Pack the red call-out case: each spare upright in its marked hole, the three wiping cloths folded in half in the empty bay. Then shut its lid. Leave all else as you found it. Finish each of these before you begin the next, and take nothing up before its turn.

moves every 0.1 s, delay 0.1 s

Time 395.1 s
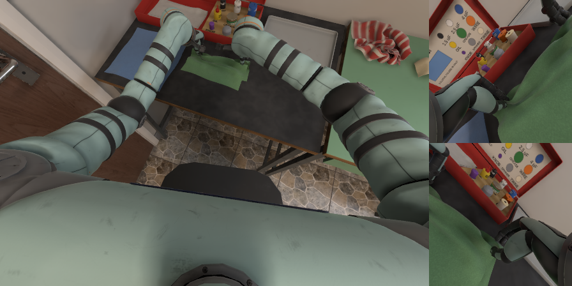C572 R523628367500600500536500593018t513527603i518556604m503559605e567581291 L480634383500600500463500407000t510462603i519457606m504447604e437598297 E508566

R500496498
hold
hold
hold
R501500500t500501500i500499500
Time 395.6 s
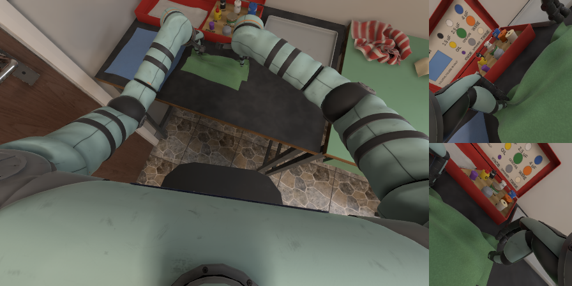C572 R523627367500600500536500593026t512520604i518558606m504559605e567581291 L480634383500600500463500407000t510462603i519457606m504447604e437598297 E508566

R501503502m500499500
R502505504
R502506505m500499500
R501508503
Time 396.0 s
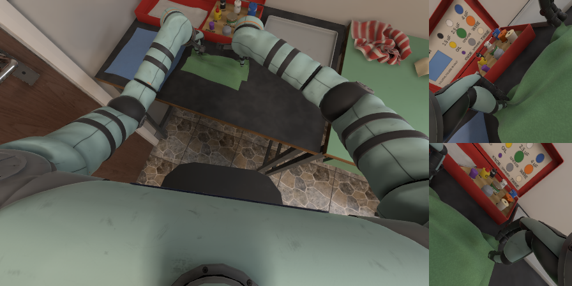C572 R523630369500600500536500593024t512521604i518557606m504558605e566581291 L480634383500600500463500407000t510462603i519457606m504447604e437598297 E508566

R501508501
R501507500
R501505499
hold
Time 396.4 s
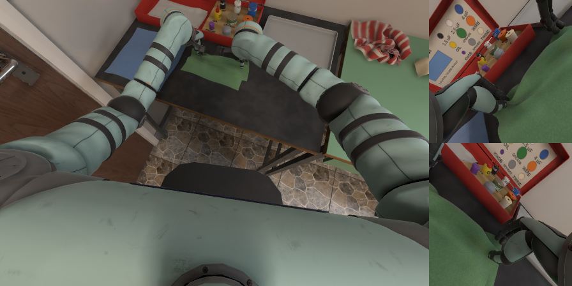C572 R523634370500600500536500593024t512521604i518557606m504557605e564582291 L480634383500600500463500407000t510462603i519457606m504447604e437598297 E508566

R500499499
R500499499
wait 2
R500499499
R500501499
